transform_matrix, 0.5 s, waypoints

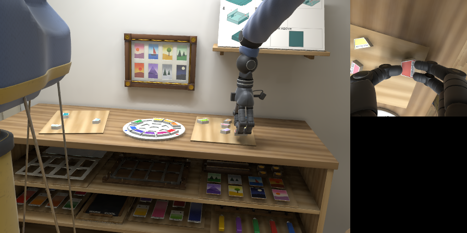R 571 -672 843, 2 0 -100, -98 -21 -2, 24, tips 0 -25 159, 15 21 160, -15 21 160. Base. Camera -690 -569 1263, 95 12 -29, 13 -99 3
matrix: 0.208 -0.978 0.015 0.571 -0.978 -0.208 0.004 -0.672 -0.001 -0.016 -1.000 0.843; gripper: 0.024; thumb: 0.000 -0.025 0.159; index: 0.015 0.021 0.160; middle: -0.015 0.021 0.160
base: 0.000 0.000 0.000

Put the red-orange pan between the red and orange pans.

matrix: 0.783 -0.622 0.010 0.600 -0.622 -0.783 0.004 -0.541 0.005 -0.010 -1.000 0.847; gripper: 0.009; thumb: 0.000 -0.019 0.156; index: 0.015 0.016 0.158; middle: -0.015 0.017 0.159
